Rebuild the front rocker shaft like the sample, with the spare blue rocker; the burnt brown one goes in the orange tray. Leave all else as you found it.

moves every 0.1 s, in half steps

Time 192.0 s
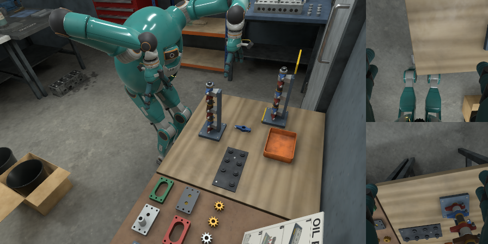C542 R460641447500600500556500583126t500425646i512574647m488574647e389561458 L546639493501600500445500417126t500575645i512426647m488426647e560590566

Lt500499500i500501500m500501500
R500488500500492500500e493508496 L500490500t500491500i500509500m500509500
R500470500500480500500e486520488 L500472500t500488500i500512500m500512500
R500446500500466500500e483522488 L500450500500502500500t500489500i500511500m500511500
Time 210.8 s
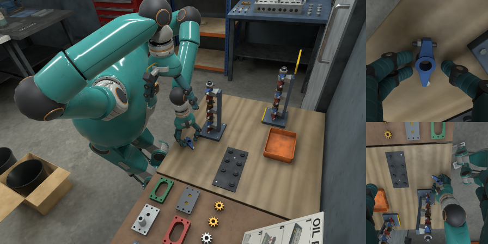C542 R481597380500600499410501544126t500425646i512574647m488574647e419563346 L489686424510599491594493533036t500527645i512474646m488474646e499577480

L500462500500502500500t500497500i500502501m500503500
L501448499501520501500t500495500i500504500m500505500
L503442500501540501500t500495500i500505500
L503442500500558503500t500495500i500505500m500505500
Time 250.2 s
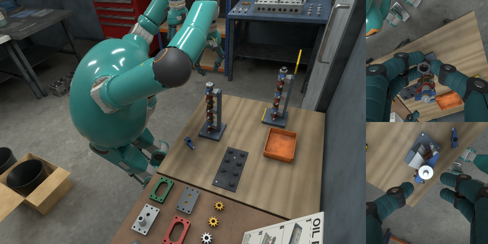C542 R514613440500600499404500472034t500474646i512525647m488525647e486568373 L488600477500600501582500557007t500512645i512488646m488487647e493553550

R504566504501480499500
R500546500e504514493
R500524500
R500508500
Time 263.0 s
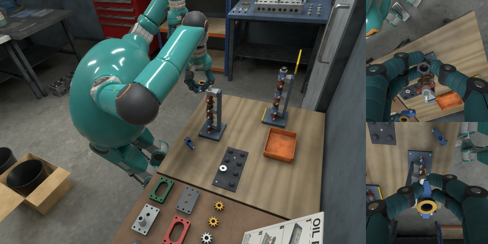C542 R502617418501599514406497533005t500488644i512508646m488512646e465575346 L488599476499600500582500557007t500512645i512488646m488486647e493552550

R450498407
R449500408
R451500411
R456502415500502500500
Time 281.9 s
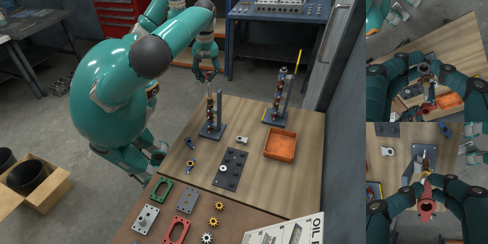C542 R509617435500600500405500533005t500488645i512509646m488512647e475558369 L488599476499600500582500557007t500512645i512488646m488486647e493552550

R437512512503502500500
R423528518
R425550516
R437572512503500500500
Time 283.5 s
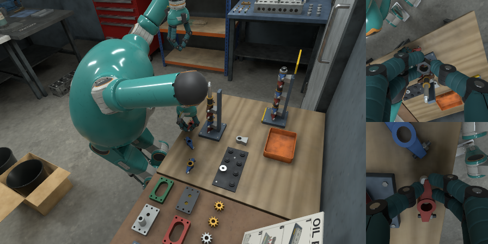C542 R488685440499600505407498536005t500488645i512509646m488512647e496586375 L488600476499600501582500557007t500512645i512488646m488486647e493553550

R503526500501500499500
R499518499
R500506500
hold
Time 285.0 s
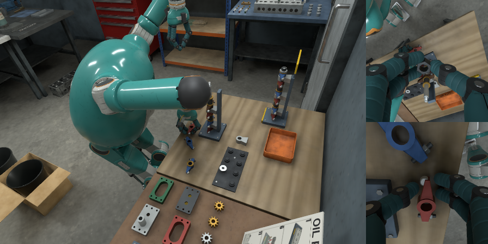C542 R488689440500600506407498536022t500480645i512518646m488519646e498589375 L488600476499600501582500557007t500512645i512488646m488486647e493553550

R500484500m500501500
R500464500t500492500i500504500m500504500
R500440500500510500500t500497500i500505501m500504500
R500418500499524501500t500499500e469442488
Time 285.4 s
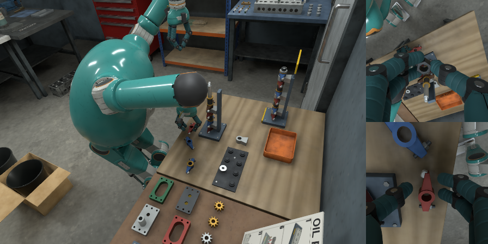C542 R488681440500600506408498538033t500472645i512522646m488523647e495584373 L488600476499600501582500557007t500512645i512488646m488486647e493553550

R499404501499538501500t500502500i500502500e461428488
R499398501499550501500i500501500e455430487
R497396500499556501500e451438483
R500394500499556501500e448440486
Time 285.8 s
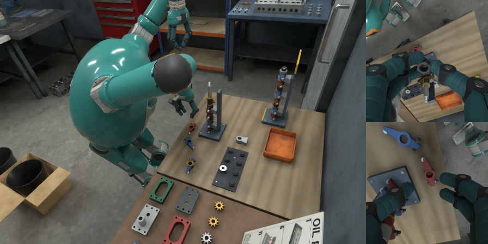C542 R488659440502600504427498568033t500474645i512524647m488524647e485568370 L488600476499600501582500557007t500512645i512488646m488486647e493553550

R500394500499556501500
R501394501499556501500
R504396502497558503500
R513398502497560503500
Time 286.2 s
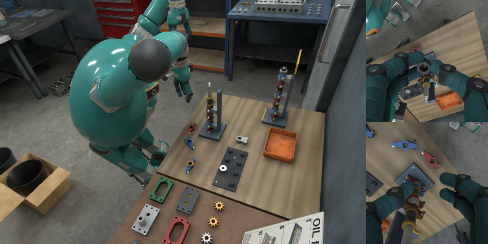C542 R488636440502600502463499593033t500474645i512524647m488524647e474557368 L488599476499600501582500557007t500512645i512488646m488486647e493553550

R530408502497564503500
R548422501500568503500e481470518
R569444500500568503500e495476527
R585466502500566503500e499468548
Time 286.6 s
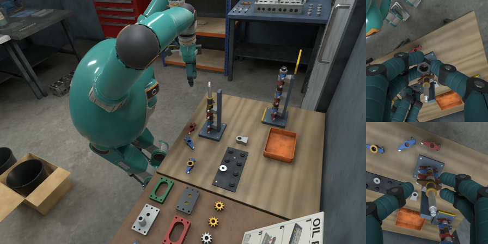C542 R498618440501600501513499599033t500474645i512524647m488524647e470551371 L488599476500600501582500557007t500512645i512488646m488486647e493552550

R583502504499554501500e497460561
R569534503499540499500e498464562
R542564501499524499500e506480550
R517582498e512496536
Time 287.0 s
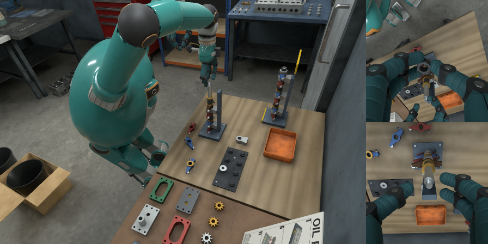C542 R513624441500600500544500590033t500474645i512524647m488524647e470544384 L488600477499600501582500557007t500512645i512488646m488486647e493552550

R503576497e512500524
R499556499e511500517
R499532501e507500510
Re503502503
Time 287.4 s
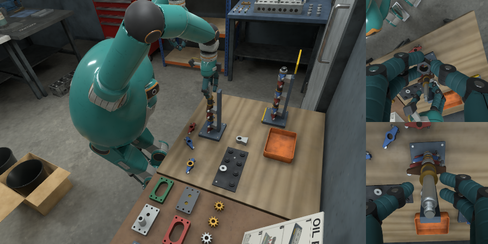C542 R513637440500600500544500590033t500474645i512524647m488524647e473544388 L488599476500600501582500557007t500512645i512488646m488486647e493552550

hold
hold
R499514499
R499528499e507500513
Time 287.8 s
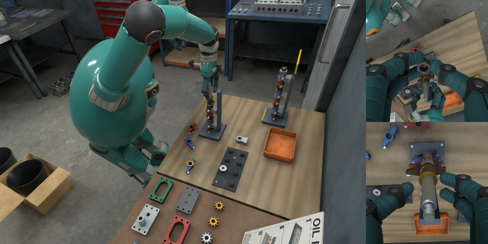C542 R513638440500600500544500590033t500474645i512524647m488524647e473545388 L488599476500600501582500557007t500512645i512488646m488486647e493553550

R500534500e507498519
R500530500t500504500i500496500m500496500e507500516
R500528500t500512500i500488500m500488500e508502512
R500522500t500509500i500492500m500492500e507502510
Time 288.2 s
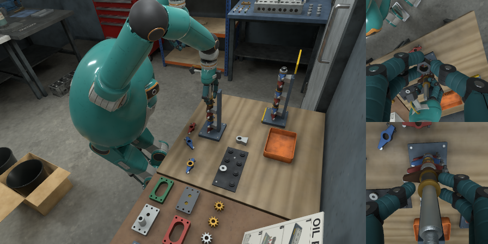C542 R513645440500600500544500590025t500479645i512520647m488520647e475545392 L488599476499600501582500557007t500512645i512488646m488486647e493552550

R500512500t500505499i500496499m500496499e503502506
Rt500508496i500493497m500494497
Rt500510496i500491497m500492497
Ri500491497
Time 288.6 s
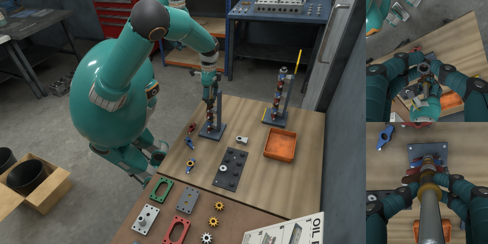C542 R513646440500600500544500590014t500484644i512516646m488515646e475545392 L488600476499600501582500557007t500512645i512488646m488486647e493553550

hold
hold
R500490500
R500480500
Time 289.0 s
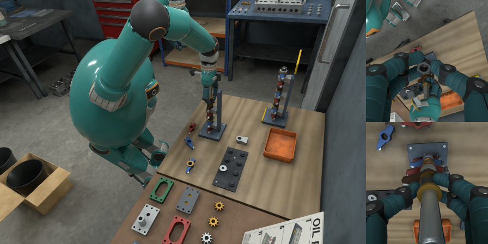C542 R513646440500600500544500590014t500484644i512516646m488514646e475545392 L488600476499600501582500557007t500512645i512488646m488486647e493553550

R500466500e489496483
R500454500e489498477
R500448500t500510496i500490497m500493498e486496477
R500444500t500512495i500489496m500491497e485496478
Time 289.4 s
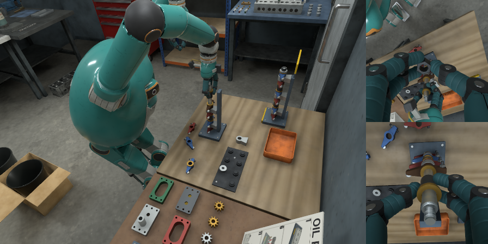C542 R513636440500600500544500590013t500484644i512515646m488514646e472544388 L488599476500600501582500557007t500512645i512488646m488486647e493552550

R500442500t500513495i500488496m500490497e486498480
R500440500e489500480
R497440500e489500483
R499442499m500491496e492500486
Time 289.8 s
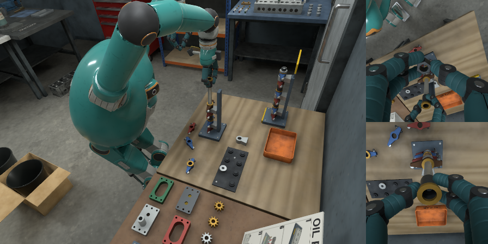C542 R513623440500600500544500590013t500485644i512515646m488514646e469544384 L488600476499600501582500557007t500512645i512488646m488486647e493553550

R500450500e493500490
R500458500
R500476500
hold
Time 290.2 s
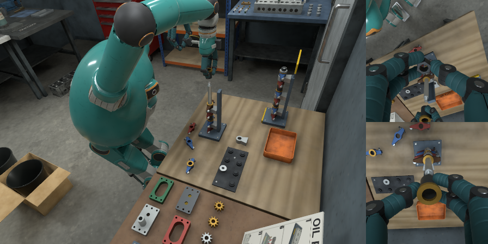C542 R513614440500600500544500590013t500485645i512515646m488514646e468543382 L488600476499600501582500557007t500512645i512488646m488486647e493553550

hold
R500500500
R500500497
R496500482500498500500e501512475
R491500459501494501500e500526448
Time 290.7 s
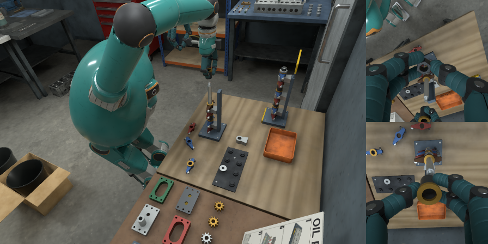C542 R513614439500600500543500590013t500485645i512515646m488514646e468544380 L488599477500600500582500557007t500512645i512488646m488486647e493553550

R488500432501492501500e494542421
R483500412500488500500e487558405
R479500399500486500500e477566400
R480500395500486500500e464564407
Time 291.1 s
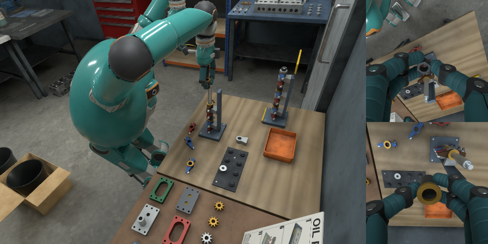C542 R509615421500600501535499594013t500485645i512515646m488514646e465556360 L488600476499600500582500557007t500512645i512488646m488486647e493553550

R479500393500486500500e454558420
R479502396499486501500
R484506410499488501500
R488516432499490501500
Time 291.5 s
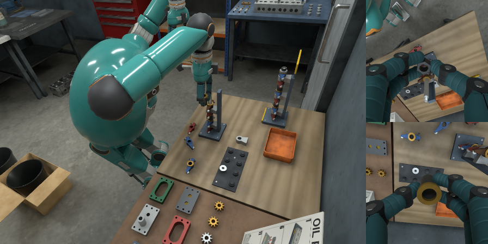C542 R505615398500600501526499597013t500485645i512515646m488514646e454568345 L488600476500600500582500557007t500512645i512488646m488486647e493552550

R493530457499490501500
R496542479500492500500
R499552493500492500500
R500560497500492500500
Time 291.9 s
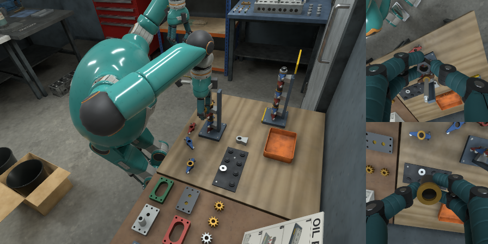C542 R504624392500600501519499598013t500485645i512515646m488514646e450573341 L488600476499600500582500557007t500512645i512488646m488486647e493552550

R500564500500492500500
R500566500500492500500
R500568500500490500500
R500568500500490500500e506510497
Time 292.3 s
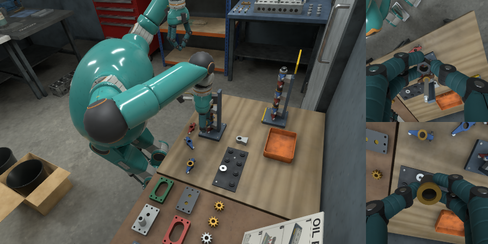C542 R504639392499600501512499599013t500485645i512515646m488514646e451577339 L488600476500600501582500557007t500512645i512488646m488486647e493552550

R500568500500492500500e507508499
R500568500500492500500
R500568500500492500500
R500568500501492499500
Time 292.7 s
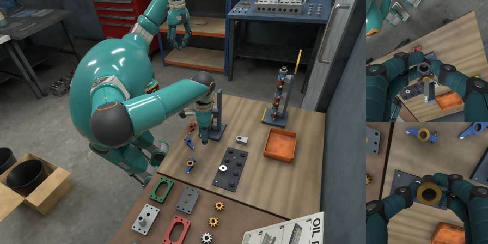C542 R504654392499600501506499600013t500485645i512515646m488514646e454579339 L488600476500600501582500557007t500512645i512488646m488486647e493553550

R500568500501490499500
R501568499500490500500
R500568500500492500500
R500568500500492500500e524514505
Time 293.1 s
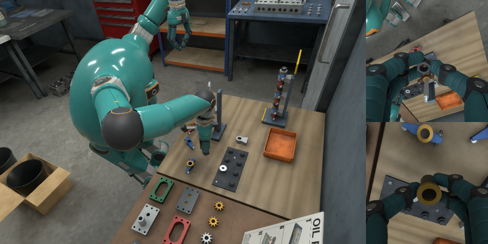C542 R504669392499600501499499600013t500485645i512515646m488514646e459584339 L488599476500600501582500557007t500512645i512488646m488486647e493553550

R500566500500492500500e525512506
R501562499501492499500i500487495m500492497e524514508
R500554500e521520505
R500544500499498499500e518518505
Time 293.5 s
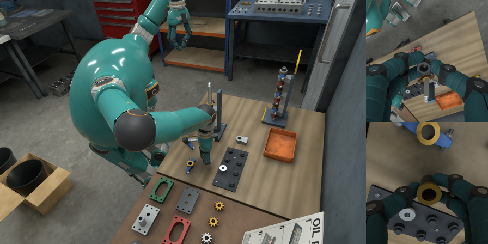C542 R504683392499600502493498600013t500485645i512515646m488514646e464587341 L488600476499600501582500557007t500512645i512488646m488486647e493552550

R500530500e514508506
R499518501500500500500 Le499498501
R501504501e501502499
R499504499
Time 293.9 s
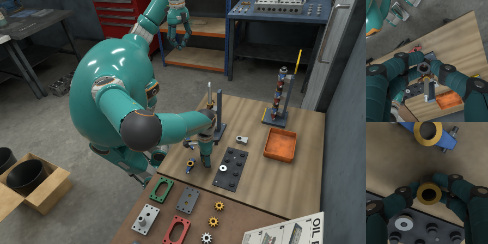C542 R504687392499600501493499600013t500485645i512515646m488514646e466588342 L488599476500600500582500557007t500512645i512488646m488486647e492552550

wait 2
Rt500510496i500491496m500494498
R500498500t500503499i500497499m500498500
Rt500499500i500501500m500501500
Rt500498500i500502500m500502500
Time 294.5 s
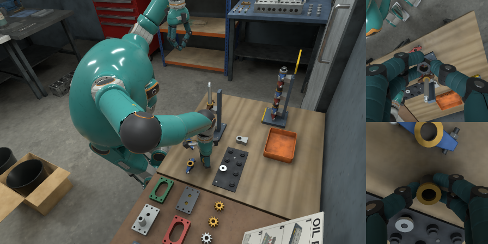C542 R504688392499600501493499600015t500483645i512516646m488515646e466589341 L488600476499600501582500557007t500512645i512488646m488486647e492552550

Rt500497500i500503500m500503500
Rt500496500i500504500m500504500
Rt500493500i500507500m500508500
hold
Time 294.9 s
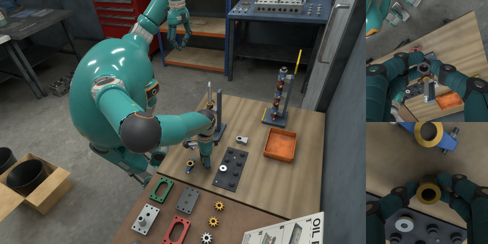C542 R504688392499600501493499600025t500479645i512521647m488519646e466589341 L488600476499600501582500557007t500512645i512488646m488486647e492552550

hold
R500482500
R500458500
R500434500501494499500 Lt500495498i500504498m500507497
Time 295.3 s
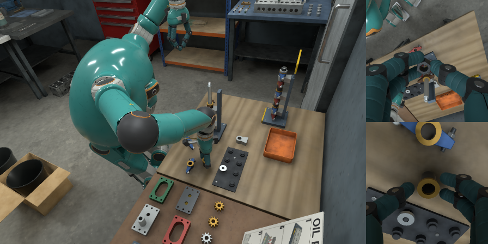C542 R504683392499600501493499600032t500475645i512525647m488524646e464587341 L488600476499600501582500557007t500512645i512488646m488486647e492552550

R499418501501486499500t500503500i500496500m500497500
R500406506500470497500t500504500i500495500m500496500
R501400510502452496500m500496500e466470496
R502402523503442494500t500503499i500497499
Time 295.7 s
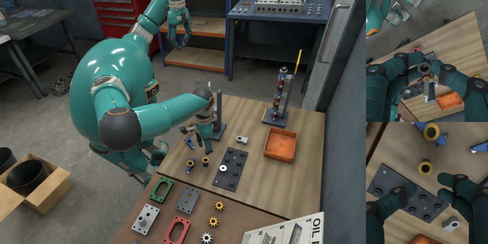C542 R504663393502600503471498596025t500478645i512521647m488521646e456582339 L488600476499600501582500557007t500512645i512489645m488487647e492552550

R505408540503436494500t500501500i500499500
R507424560504432496500t500504499i500496499m500497499
R508440575507432496500t500510497i500492498m500492498
R510458589507436496500t500501500i500499500m500499500e548468540
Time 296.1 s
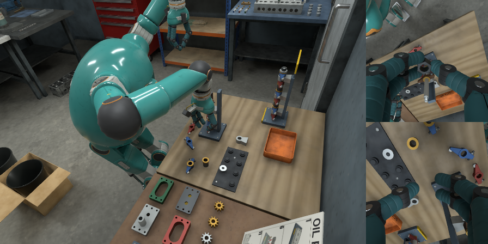C542 R505646406503600508428497569016t500483644i512516645m488517645e459576342 L488600476499600501582500557007t500512645i512489645m488487647e492552550

R512476597507440496500t500496502i500503501m500502501
R513490595506450497500
R515502588504460499500
R515508568504478499500
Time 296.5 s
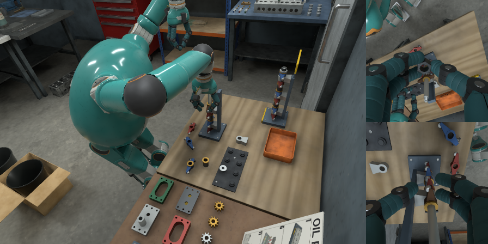C542 R508643426501599512407497537022t500480645i512519646m488519646e473572354 L488599476500600501582500557007t500512645i512489645m488487647e492552550

R514508547
R506504524
R501500507500500500500
hold
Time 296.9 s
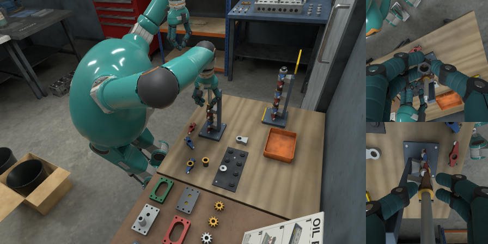C542 R510644433501599513406497534022t500480646i512519646m488519646e478571359 L488599476500600501582500557007t500512645i512489645m488487647e492552550

hold
R503514503 Lm500505498
R504526507e511504509
R503528509e512502513
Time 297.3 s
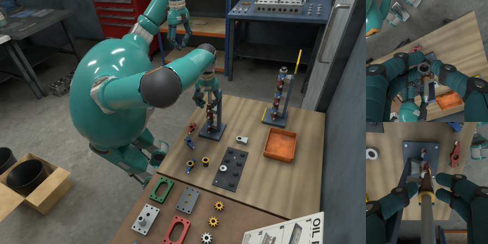C542 R510647434501599513406496534022t500480646i512519646m488519646e479572360 L488600476499600501582500557007t500512645i512489645m488487647e492552550

R501526507t500504500i500496500m500497500
R501524504t500505500m500496500
R501520501t500505500i500496500m500496500
R500512500t500505500i500495500m500496500
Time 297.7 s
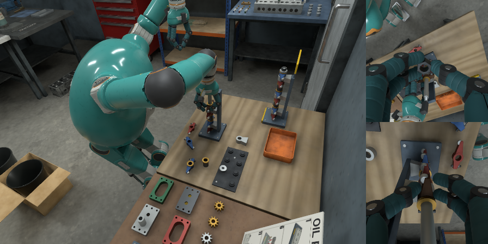C542 R510652435501599513406497534014t500485646i512515646m488515646e481573361 L488600476499600501582500557007t500512645i512489645m488487647e492552550

Rt500505500m500496500
R500500500t500505500i500495500m500496500
Rt500499500i500495500m500501500
Rt500506498i500497499m500496499
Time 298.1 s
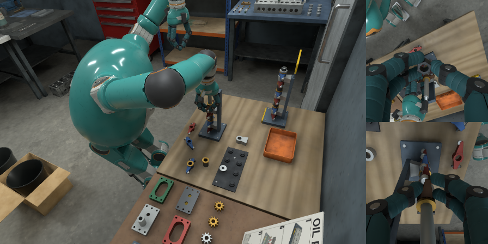C542 R510652435501599513406497534010t500486646i512511647m488514647e481574361 L488600476500600501582500557007t500512645i512489645m488487647e492552550

Rt500516492i500490495m500488495
Rt500526486i500484492m500480491
Rt500527485i500481491m500478490
R500498500i500481491
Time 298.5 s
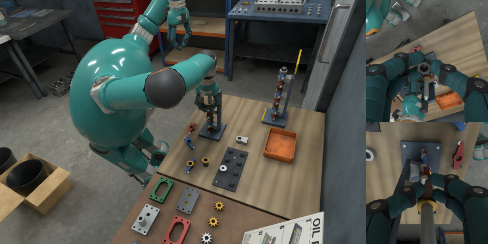C542 R510652435501599513406497534006t500489645i512510646m488513646e481574361 L488600476499600501582500557007t500512645i512489645m488487647e492552550

R500490500
R500482500
R499470501t500525486
R499458501
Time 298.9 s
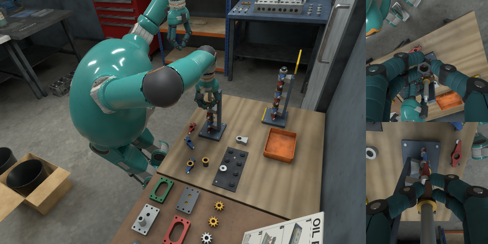C542 R510647434501599513406497534006t500489645i512510646m488513646e480572361 L488600476499600501582500557007t500512645i512489645m488487647e492552550

R500450500
R500446500
R499444501 Lt500493497i500503499
R499444501
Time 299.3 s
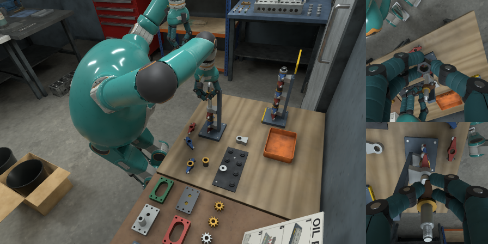C542 R510635435501599513406497534006t500489645i512510646m488513646e477569360 L488600476499600501582500557007t500512645i512488645m488487647e492552550

R499444501e486478502
R499444501e484476504
R499444501
R500446500
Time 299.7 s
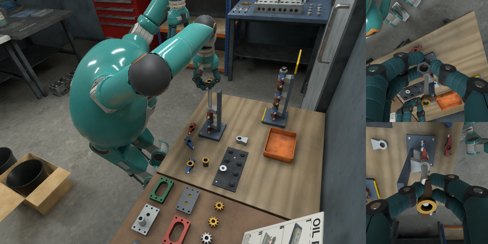C542 R510623435501599513406497534005t500489645i512510646m488513646e474564361 L488600476499600501582500557007t500512645i512488645m488487647e493552550

R500452500
R500460500
R500478500
hold
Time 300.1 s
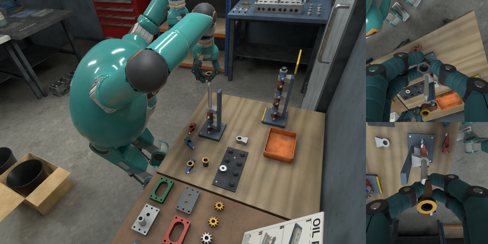C542 R510616435501599513406497534005t500489645i512510646m488513646e473562362 L488600476499600501582500557007t500512645i512488645m488487647e492552550

R500500500
hold
R500500497
R499500479
R497502456
R493510432503500500500
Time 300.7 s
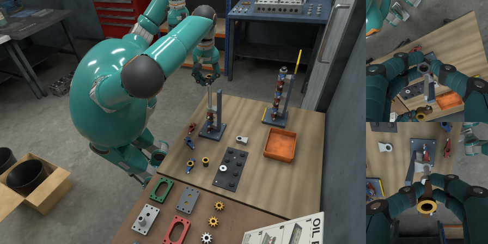C542 R510617428501599513406497534005t500489645i512510646m488513646e471564358 L488600477499600500582500557007t500512645i512488645m488487647e492552550

R491520415
R490540411e448534442
R491562418e449538446
R493582438e464540459
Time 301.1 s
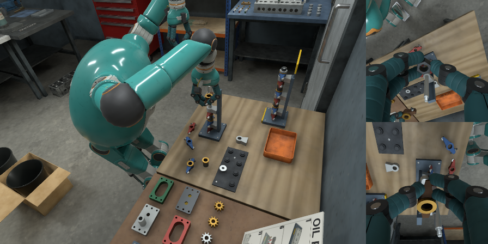C542 R508628410501599515406496534005t500489645i512510646m488513646e460572346 L488600476499600500582500557007t500512645i512488645m488487647e492552550

R497596456501500501500e478536471
R499602476
R500606492
R500610497
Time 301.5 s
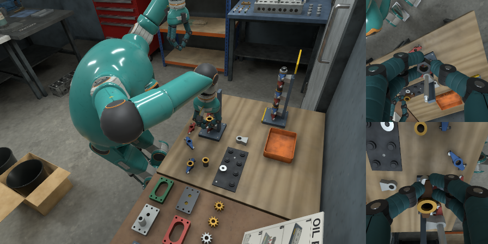C542 R507651405500599515406495534005t500489645i512510646m488513646e458579341 L488600476499600500582500557007t500512645i512488645m488487647e492552550

R501608499
R500608500501502499500e525530501
R500606500t500524486m500478489e528530504
R500594500e529526508
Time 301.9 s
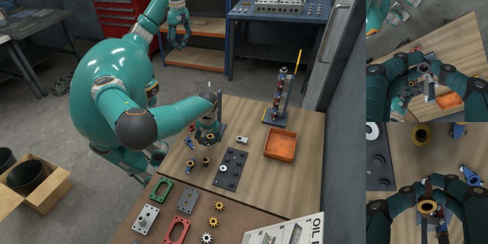C542 R507675405500599516406495534005t500489645i512510646m488513646e465586341 L488600476500600501582500557007t500512645i512488645m488487647e492552550

R500580500
R500560500
R499546499500500500500
R500530500
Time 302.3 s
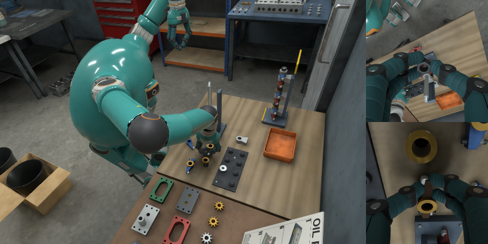C542 R507687405500599516406495534005t500489645i512510646m488513646e470592343 L488599476500600501582500557007t500512645i512488645m488487647e492552550

R500518500
R500508500
hold
hold
Rt500513494i500490496m500488495
